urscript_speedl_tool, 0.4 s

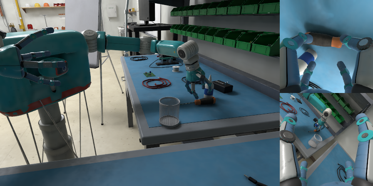R -241 97 501, 80 7 60, 59 5 -80, 126, tips 0 -73 123, 72 0 123, 0 72 123, -72 0 123. L 273 345 813, 34 94 5, -57 25 -78, 70, tips 0 42 123, 41 0 123, 0 -41 123, -42 0 123. Camera 411, -2 39 92, 100 4 0

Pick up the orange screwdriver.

speedl(in_tool([0.000, 0.000, 0.000, 0.00, 0.00, 0.00]), a=5) # right
rq_move(0) # right
set_thumb([0.000, 0.000, 0.000]) # right
set_index([0.000, 0.000, 0.000]) # right
set_middle([0.000, 0.000, 0.000]) # right
set_ring([0.000, 0.000, 0.000]) # right
speedl(in_tool([0.001, 0.001, 0.026, -0.01, 0.03, 0.06]), a=5) # left
rq_move(114) # left
set_thumb([0.000, 0.000, 0.000]) # left
set_index([0.000, 0.000, 0.000]) # left
set_middle([0.000, 0.000, 0.000]) # left
set_ring([0.000, 0.000, 0.000]) # left
